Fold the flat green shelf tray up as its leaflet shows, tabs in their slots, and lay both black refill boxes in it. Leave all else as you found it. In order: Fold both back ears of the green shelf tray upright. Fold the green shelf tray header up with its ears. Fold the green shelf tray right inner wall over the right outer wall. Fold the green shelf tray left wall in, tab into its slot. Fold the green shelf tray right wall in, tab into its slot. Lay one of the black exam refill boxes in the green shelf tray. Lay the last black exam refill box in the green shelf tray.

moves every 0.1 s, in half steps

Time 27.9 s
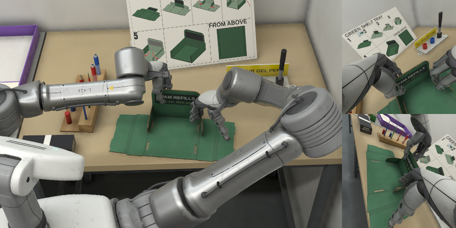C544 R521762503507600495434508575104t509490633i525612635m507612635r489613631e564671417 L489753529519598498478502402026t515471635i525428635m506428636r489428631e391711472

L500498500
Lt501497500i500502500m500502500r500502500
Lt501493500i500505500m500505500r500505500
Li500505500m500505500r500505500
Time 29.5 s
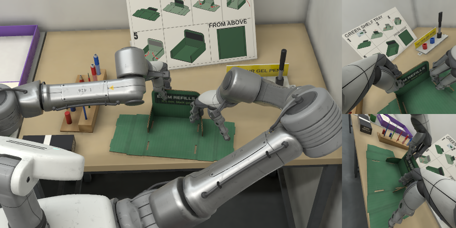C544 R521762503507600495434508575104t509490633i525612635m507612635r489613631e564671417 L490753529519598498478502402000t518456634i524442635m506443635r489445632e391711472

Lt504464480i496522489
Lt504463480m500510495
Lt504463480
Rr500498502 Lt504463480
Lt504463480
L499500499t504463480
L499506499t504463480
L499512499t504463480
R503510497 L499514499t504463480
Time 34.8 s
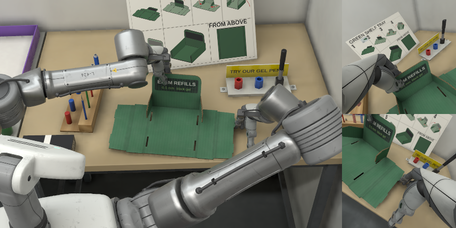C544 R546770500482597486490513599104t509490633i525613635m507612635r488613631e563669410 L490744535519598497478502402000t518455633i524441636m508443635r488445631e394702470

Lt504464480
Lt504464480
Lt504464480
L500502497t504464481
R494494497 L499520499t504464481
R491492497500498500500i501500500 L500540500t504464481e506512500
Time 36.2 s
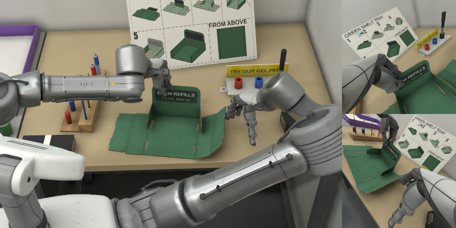C544 R542760503487599490458504591104t509490633i524611635m507612635r488613631e567674408 L489753533519598499478503402000t518454633i525442636m507443635r488444632e392699470

R476476505508464497500i503504499 L499514477t505464480
R477482498508466497500i503502499 L501516484t505464480i495523489r500506497
R484488496506478497500i501500499 L502516489t505464480
Ri501499500 Lt505464480
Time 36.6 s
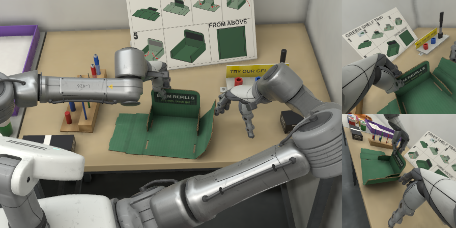C544 R538757503491599493439500579104t509490633i526613634m507612635r488613631e568676409 L489753530519598499478503402000t518455633i525442636m507443634r488444631e391699470

Ri500498500 L501516493t505464480
Ri500497501 Lt505464480
Ri499494502 Lt505464480
Lt505464480
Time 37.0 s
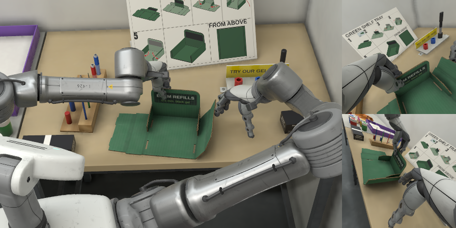C544 R538757503491599493438500579104t509490633i526609635m507612635r488613631e568676409 L489753530519598499478503402000t518455633i525442636m507443635r488444631e391699470

Ri500495501 Lt505464480
Ri500497501 Lt505464480
Rt500503501i500498501m500499500 Lt505464480
R486496501503488497500t501506501i500499500m500495501r500496500 Lt505464480
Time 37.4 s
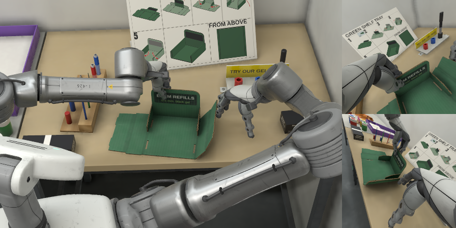C544 R538757503491599493438500579101t509490633i525603637m507612635r488613631e568676409 L489753530519598499478503402000t518455633i525442636m507443635r488444631e391699470

R470492503505472494500t501509500i500497498m500492500r500493500 Lt505464480
R461488504505462488500t502510500i500495498m500490500r500490500 Lt505464480
R456482503505458486500t502510500i500494499m500490500r500489500 Lt505464480
R456482500505458488500t502510500i500493500m500490500r500489500 Lt505464480
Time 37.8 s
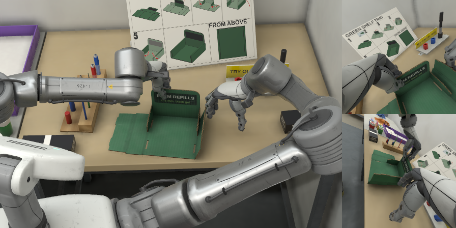C544 R531754504500600496421503561081t511502634i524597635m506600635r488602631e569678413 L489753530519598499478503402000t518455633i525442636m507443635r488444631e391699470

R457484499504458493500t502510500i500491500m501490500r500489500 Lt505464480
R457494499504460501500t502511500i500490500m501490500r500489500 Lt505464480
R457502499505460510500t502511500i500489500m501490500r500489500 Lt505464480
R459510497503462514500t502510500i500490500m500490500r500489500 Lt505464480
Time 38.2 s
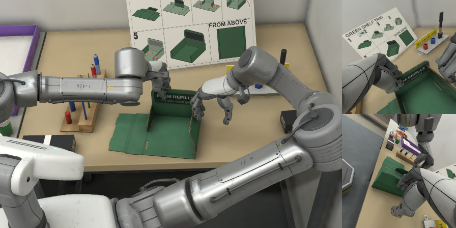C544 R522753504501600500406501535054t513515634i524586636m506585635r488588631e571684419 L489753530519598499478503402000t518455633i525442636m507443635r488444631e391699470

R460518496503464514500t501507500i500495500m500496500r500495500 Lt505464480
R466520498503476511500t500502500i500496500m500498500r500495500 Lt505464480
R475522501500490508500t500502500r500497500 Lt505464480
R484520499500498506500t500502500i500498500m500500501 Lt505464480
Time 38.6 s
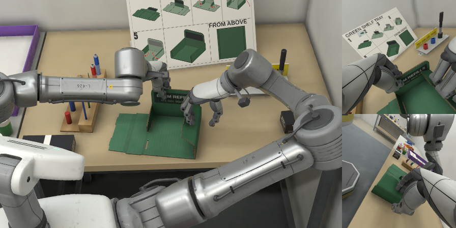C544 R515756504492600502402492517039t514521634i524575635m506577635r488581632e573689425 L489753530519598499478503402000t518455633i525442636m507443635r488444631e391699470

R496520499500500503500t500501500i501504500m500502500 Lt505464480
R499522499i501506501m501502501 Lt505464480
R497526497i501506501 Lt505464480
R496526499i501506501 Lt505464480
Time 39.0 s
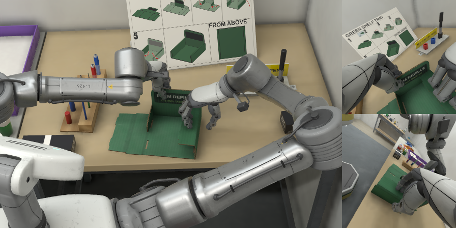C544 R514760505490600502402490517039t514522634i524577635m506578635r488580631e573691426 L489753530519598499478503402000t518455633i525442636m507443635r488444631e391699470

R496526499i501504501m500502501 Lt505464480
R494526497498502496500i500499500 Lt505464480
R493524499498502493500m500503501 Lt505464480
R494518500m500501501 Lt505464480
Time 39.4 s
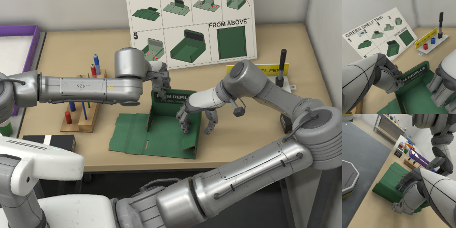C544 R512765505492600502402492517041t514522634i525579636m507580635r488580631e573693428 L489753530519598499478503402000t518455633i525442636m507443635r488444631e391699470

Lt505464480
Lt505464480
Rm500498500 Lt505464480
Rm500499500r500499500 Lt505464480
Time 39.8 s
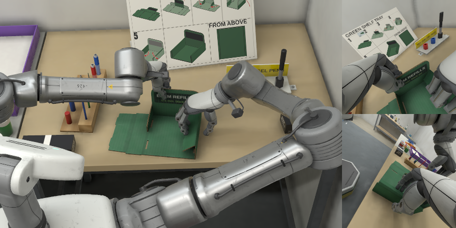C544 R512766505493600501402493517041t514522634i525579635m507581636r488580631e573693428 L489753530519598499478503402000t518455633i525442636m507443635r488444631e391699470

R497506500500500494500t501504500r500495500 Lt505464480
R493516499498500490500t501507500m500499499r500492500 Lt505464480
R496520499497500489500t502510500r500490500 Lt505464480
R499520499497502489500t502510501r501500500 Lt505464480
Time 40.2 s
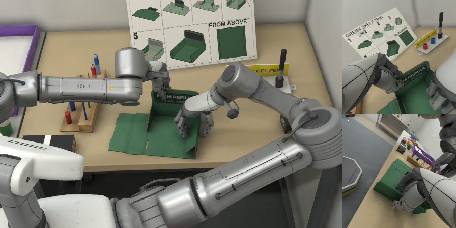C544 R511769505499600500401499517033t515530634i525579635m507580635r488572632e574695430 L489753530519598498478503402000t518455633i525442636m507443635r488444631e391699470

R503516500498502490500t500503499i500496499m500497499r500499500 Lt505464480
R507514498500500492500t500503498i500493499m500495499r500498499 Lt505464480
R506510497t500503498i500493499m500494500r500499500 Lt505464480
Rt500503499r500499500 Lt505464480
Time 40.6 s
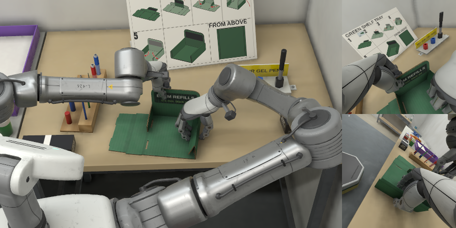C544 R512771505504600500402504517023t516535633i525574635m507575635r489573631e574696431 L489753530519598498478503402000t518455633i525442636m507443635r488444631e391699470

R501502499499500499500t500502500i500496500 Lt505464480
Rt499502500r500499500 Lt505464480
Rt500503499i499495499m500498499 Lt505464480
Rt500505499i499494499m500497499 Lt505464480
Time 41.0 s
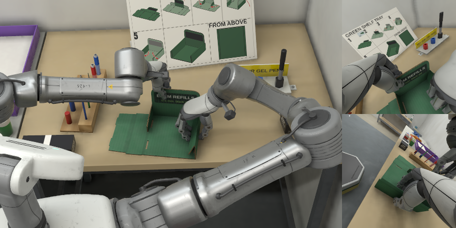C544 R512771505504600500402504517021t516537632i525573635m507574635r489573631e574697432 L489753530519598498478503402000t518455633i525442636m507443635r488444631e391699470

Rt501508501i500492500m500491500r500491500 Lt505464480
Rt504519496i501492500m500492501r499489499 Lt505464480
Rm500493501 Lt505464480
Rt504519494r500492498 Lt505464480
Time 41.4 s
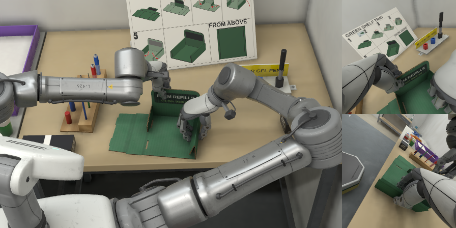C544 R512771505504600500401504517016t517539634i526571636m507572637r488570633e574697432 L489753530519598498478503402000t518455633i525442636m507443635r488444631e391699470

Rm500494499 Lt505464480
Lt505464480
R501504499 Lt505464480
Lt505464480
Lt505464480
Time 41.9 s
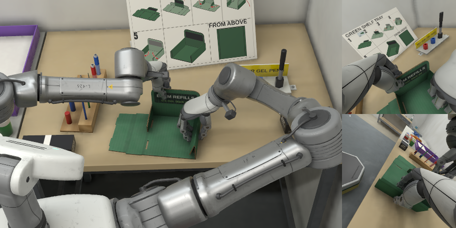C544 R512771505504600500401504517016t517540634i526571636m507572638r488571633e574697432 L489753530519598498478503402000t518455633i525442636m507443635r488444631e391699470

Lt505464480
Lt505464480
Lt505464480
Lt505464480
R503504497500500503500 Lt505464480
R506504497500498508500 Lt505464480
R508504497502498513500 Lt505464480
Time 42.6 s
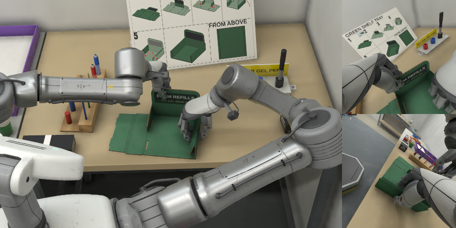C544 R513771505500600500401500515015t517541634i526572637m507572638r488571633e574696431 L489753530519598498478503402000t518455633i525442636m507443635r488444631e391699470

R510502498502500515500 Lt505464480
R510502498502502515500 Lt505464480
R510502498502502513500 Lt505464480
Lt505464480
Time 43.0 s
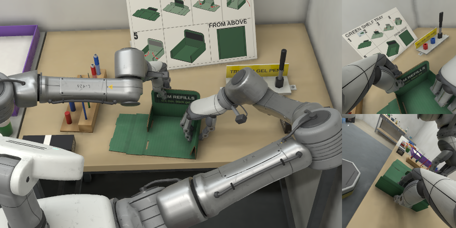C544 R513771505490599501402490515014t517543633i527573637m507573638r488572633e574695429 L489753530519598498478503402000t518455633i525442636m507443635r488444631e391699470

R501502499500500492500 Lt505464480
R499502499498502482500 Lt505464480
R499504499496502480500 Lt505464480
R499504499498502485500 Lt505464480
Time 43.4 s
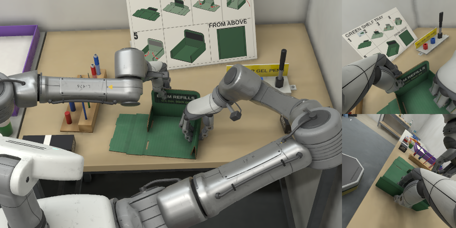C544 R513771505501600500401501515013t517543633i527572637m507573638r488572633e574696431 L489753530519598498478503402000t518455633i525442636m507443635r488444631e391699470

R501504499500502494500 Lt505464480
R503504500502502504500 Lt505464480
R503504500500502508500 Lt505464480
R501504499500502508500 Lt505464480
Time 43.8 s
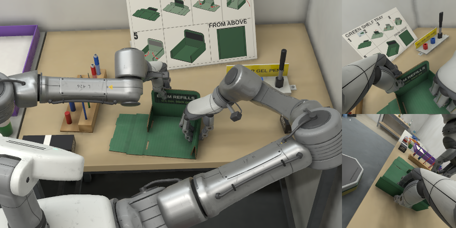C544 R513771505498600500401498515013t517543633i527572637m507573638r489571633e574696431 L489753530519598498478503402000t518455633i525442636m507443634r488444631e391699470

Lt505464480
Lt505464480
Lt505464480
Lt505464480
R500502500500500497500 Lt505464480
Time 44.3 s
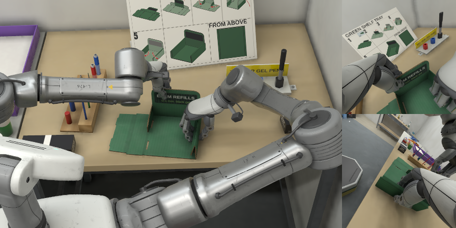C544 R513771505497600501401497515013t517543633i527572637m507572638r489571633e574696430 L489753530519598498478503402000t518455633i525442636m507443634r488444631e391699470

R499504499498500490500 Lt505464480
R499504499498500490500 Lt505464480
R499504499500502500500 Lt505464480
R501502499502502513500 Lt505464480
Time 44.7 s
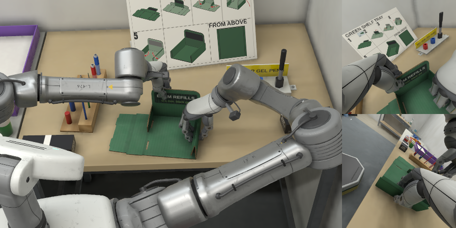C544 R513771505500600500401499515013t517543634i526571636m507572638r489571633e574696431 L489753530519598498478503402000t518455633i525442636m507443634r488444631e391699470

R504502498504502520500 Lt505464480
R504502498503500517500 Lt505464480
R499502499500500500500 Lt505464480
R497502500498502487500 Lt505464480
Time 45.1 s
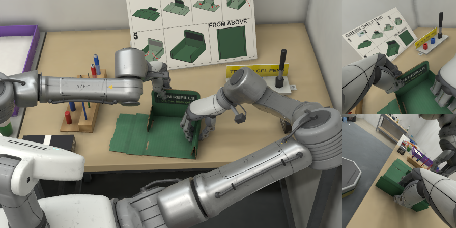C544 R513771505494600501401494515012t517543633i527571637m507572638r488571633e574695430 L489753530519598498478503402000t518455633i525442636m507443634r488444631e391699470

Lt505464480
Lt505464480
Lt505464480
Lt505464480
R499502499500500497500 Lt505464480
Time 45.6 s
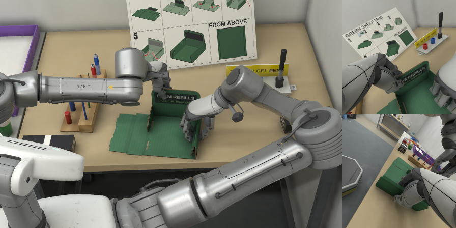C544 R514771505497600501401497515012t517544633i527571636m507572638r488571633e574696430 L489753530519598498478503402000t518455633i525442636m507443634r488444631e391699470

R496502499498500490500 Lt505464480
R497502500498502490500 Lt505464480
R499502499500502500500 Lt505464480
R501502499502502513500 Lt505464480
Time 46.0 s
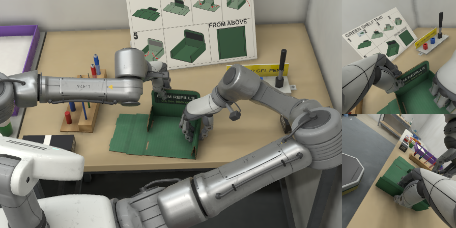C544 R513771504499600500401499515012t517543633i526571636m507571638r488570633e574696431 L489753530519598498478503402000t518455633i525442636m507443634r488444631e391699470

R504502498504502520500 Lt505464480
R503500500502500515500 Lt505464480
R499502499501500499500 Lt505464480
R497502500500502489500 Lt505464480
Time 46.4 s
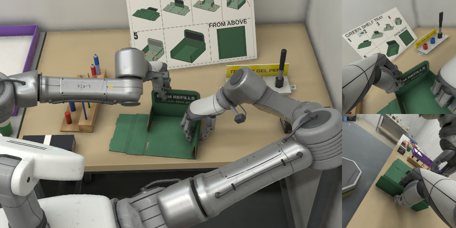C544 R514771504494600501401494515011t517544633i526571636m507571638r488570633e574695430 L489753530519598498478503402000t518455633i525442636m507443634r488444631e391699470

R497502500498502490500 Lt505464480
Lt505464480
Lt505464480
Lt505464480
R499502499500502497500 Lt505464480
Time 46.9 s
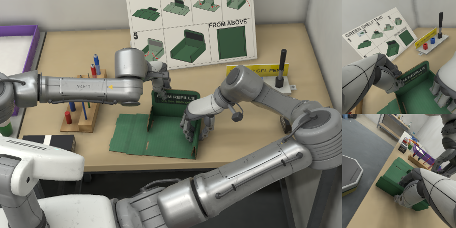C544 R514771504497600500401497515011t518544633i526571636m507571638r488570633e574696430 L489753530519598498478503402000t518455633i525442636m507443634r488444631e391699470

R496502499498502490500 Lt505464480
R497502500498500490500 Lt505464480
R500502500501500501500 Lt505464480
R501502499503502514500 Lt505464480
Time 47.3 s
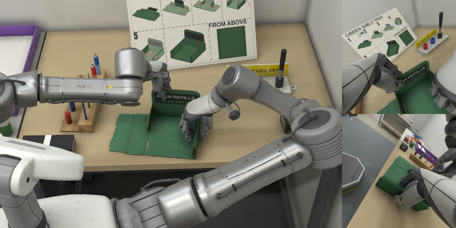C544 R513771504501600500401501515011t517543633i526570636m507571638r488570633e574696431 L489753530519598498478503402000t518455633i525442636m507443634r488444631e391699470

R504500498504502520500 Lt505464480
R503500500502500515500 Lt505464480
R497500500501502499500 Lt505464480
R496502499498502487500 Lt505464480
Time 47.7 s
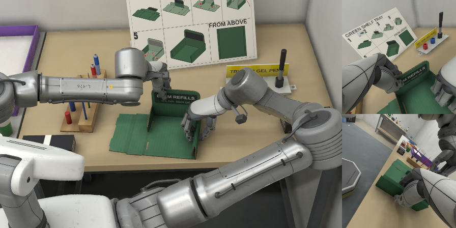C544 R514771504493600501401493515011t518544633i526570636m507571638r488570633e574695430 L489753530519598498478503402000t518455633i525442636m507443634r488444631e391699470

R497502500 Lt505464480
R497502500500500497500i500494499 Lt505464480
Lt505464480
Lt505464480
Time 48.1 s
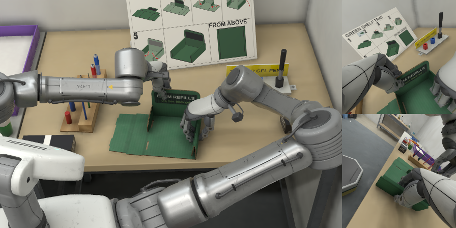C544 R514771504497600501401497515010t518544633i527570636m507571638r488570633e574696430 L489753530519598498478503402000t518455633i525442636m507443634r488444631e391699470

R499502499500502500500t502511497i498492500m499490498r500488497 Lt505464480
Rt504519492i497485496m499485495r500484494 Lt505464480
Rm499486495r500485494 Lt505464480
R500502500i498489495m500489495r500487494 Lt505464480
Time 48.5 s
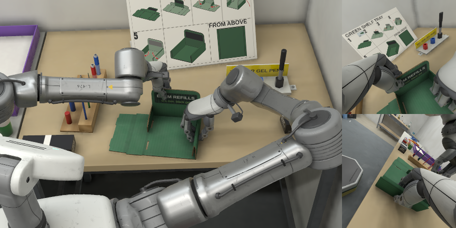C544 R513771504497600500401497515008t517543634i526566637m507567638r488566632e574696430 L489753530519598498478503402000t518455633i525442636m507443634r488444631e391699470

Rt504521491i498490496r500489495 Lt505464480
Lt505464480
Rm499491496 Lt505464480
Lt505464480
Lt505464480
Lt505464480
Lt505464480
Lt505464480
Lt505464480
R501500499502502504500 Lt505464480
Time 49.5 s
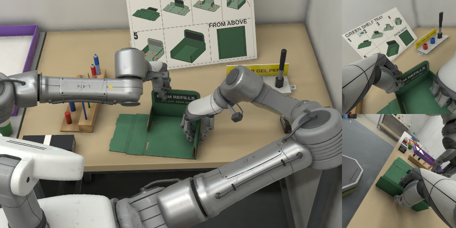C544 R513772504497600500401497515008t517543633i526566636m507567637r488566632e574696430 L489753530519598498478503402000t518455633i525442636m507443634r488444631e391699470

R503500500502502513500 Lt505464480
R503498500504502520500 Lt505464480
R504498498505502524500 Lt505464480
R503498500505502521500 Lt505464480
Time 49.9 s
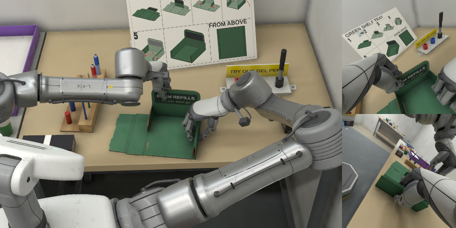C544 R514772504483598502403483515007t518544633i526566636m507567637r487567632e574695429 L489753530519598498478503402000t518455633i525442636m507443634r488444631e391699470

R503498500503502514500 Lt505464480
R499498499501502501500 Lt505464480
R494498500498502485500 Lt505464480
R494498500496502475500 Lt505464480
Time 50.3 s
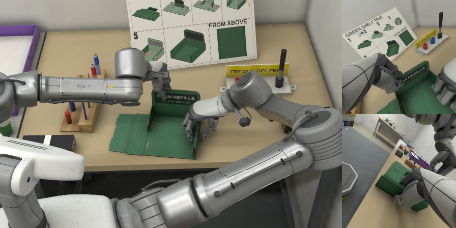C544 R514772504487599502402487515007t518544633i526566636m507567637r487567632e574695429 L489753530519598498478503402000t518455633i525442636m507443634r488444631e391699470

R494500500498502476500 Lt505464480
R496500502499502483500 Lt505464480
Lt505464480
Lt505464480
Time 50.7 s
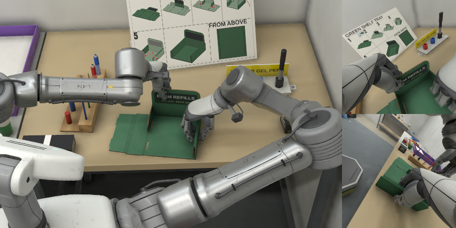C544 R513772504497600501401497515006t518544633i526566636m507566637r487566631e574696430 L489753530519598498478503402000t518455633i525442636m507443634r488444631e391699470

Lt505464480
Lt505464480
L501514496t502477490i497514494m499507497r500503499
L501512496t500496498i500502499m500501499r500501500
L501508496t500501500i500499500m500499500r500499500
L500504494
L500498494i500499500m500499500r500499500
